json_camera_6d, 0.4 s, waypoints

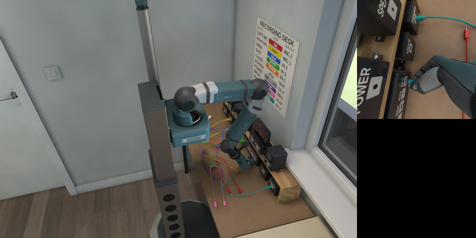R 425 243 1568, 64 -5 77, 19 98 -9, 1, tips 17 35 124, 16 58 126, 7 45 63. Base. Camera 1219, -9 -79 -60
{"arm": {"position": [0.425, 0.243, 1.568], "rotation": [0.743, -0.206, -0.637, 0.190, 0.977, -0.095], "gripper": 0.001, "thumb": [0.017, 0.035, 0.124], "index": [0.016, 0.058, 0.126], "middle": [0.007, 0.045, 0.063]}, "base": [0.000, 0.000, 0.000]}

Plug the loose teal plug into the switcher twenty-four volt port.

{"arm": {"position": [0.430, 0.242, 1.569], "rotation": [0.742, -0.205, -0.638, 0.191, 0.977, -0.092], "gripper": 0.000, "thumb": [0.017, 0.047, 0.121], "index": [0.018, 0.045, 0.121], "middle": [0.007, 0.045, 0.063]}, "base": [0.000, 0.000, 0.000]}
